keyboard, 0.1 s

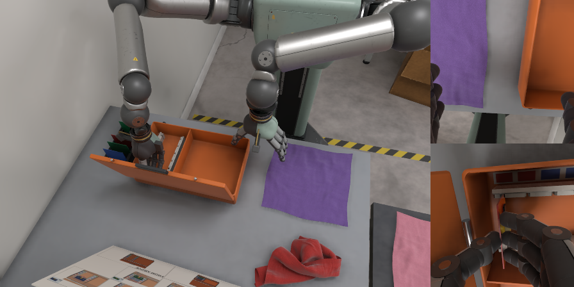R -278 817 467, -5 99 -14, 28 15 95, 0, tips 0 -9 145, 23 6 146, 0 6 146, -23 6 146. L 66 741 478, 0 100 0, -96 0 29, 126, tips 0 76 145, 23 -74 147, 0 -74 147, -23 -74 147. Base. Camera 896, -7 83 55, 100 9 0

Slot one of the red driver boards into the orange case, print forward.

-
